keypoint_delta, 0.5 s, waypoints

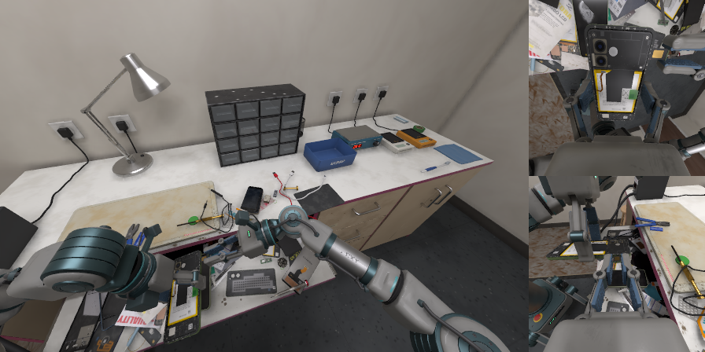R -129 436 186, -92 30 -24, -25 0 97, 14. L -180 456 118, 28 96 7, 93 -29 23, 76. Base. Camera 654, 0 68 74, 100 0 0

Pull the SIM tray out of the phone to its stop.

R502500501502499488497499511 L500500500490502496508496501 B500500500
